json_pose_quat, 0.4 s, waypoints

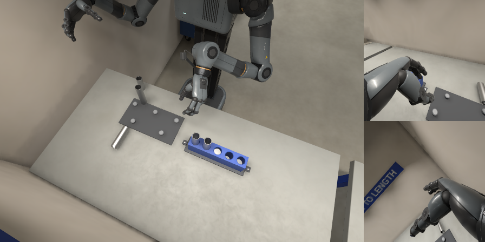R 499 -303 416, 52 84 -14, 85 -53 -5, 96, tips 17 -13 122, 29 106 123, 6 107 125, -18 107 121. L 533 120 208, 41 -40 -82, -72 -69 -2, 54, tips 17 -12 124, 27 -82 125, 6 -82 125, -13 -40 66. Base. Camera 885 301 906, -37 -21 -91, -45 89 -2
{"right": {"position": [0.499, -0.303, 0.416], "rotation": [0.335, -0.668, -0.349, -0.566], "gripper": 0.096, "thumb": [0.017, -0.013, 0.122], "index": [0.029, 0.106, 0.123], "middle": [0.006, 0.107, 0.125], "ring": [-0.018, 0.107, 0.121]}, "left": {"position": [0.533, 0.120, 0.208], "rotation": [0.108, 0.876, -0.377, 0.281], "gripper": 0.054, "thumb": [0.017, -0.012, 0.124], "index": [0.027, -0.082, 0.125], "middle": [0.006, -0.082, 0.125], "ring": [-0.013, -0.040, 0.066]}, "base": [0.000, 0.000, 0.000]}

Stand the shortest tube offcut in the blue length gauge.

{"left": {"position": [0.485, -0.019, 0.201], "rotation": [0.109, 0.868, -0.423, 0.236], "thumb": [0.017, -0.011, 0.124], "index": [0.026, -0.082, 0.125], "ring": [-0.013, -0.041, 0.066]}}
